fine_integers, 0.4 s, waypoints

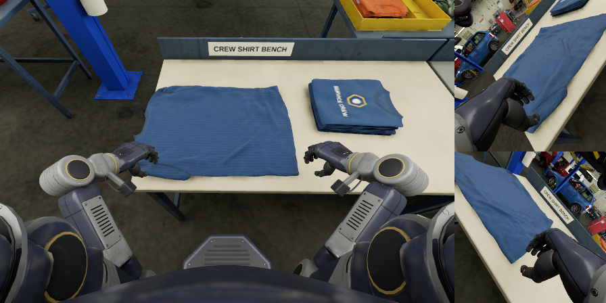R 361 -271 132, 8 4 -100, 90 42 9, 30, tips 15 24 125, 21 69 125, 4 69 125, -13 70 121, -28 72 109. L 360 245 132, 8 -4 -100, -91 41 -8, 30, tips 15 -24 124, 21 -70 125, 4 -70 125, -12 -70 122, -28 -72 109. Base. Head 0 60. Camera 98 0 685, 50 0 -87, 0 -100 0
36078,-27076,13248,16621,26105,1215,3023,1534,2403,12478,2113,6929,12512,390,6923,12514,-1276,6976,12141,-2806,7184,10926,35955,24452,13181,-16735,26045,-1110,3024,1511,-2444,12425,2073,-6961,12527,400,-6974,12541,-1232,-7015,12191,-2774,-7208,10899,0,0,0,-10,10502

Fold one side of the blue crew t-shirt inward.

37075,-25838,11768,17938,25384,875,4010,1534,1903,12378,2113,7429,12512,390,7423,12514,-1276,7476,12141,-2706,7684,10926,36853,25305,11704,-17958,25397,-750,4000,1511,-1944,12425,2073,-7461,12527,400,-7474,12541,-1232,-7515,12191,-2774,-7708,10899,0,12,-1,-10,10493
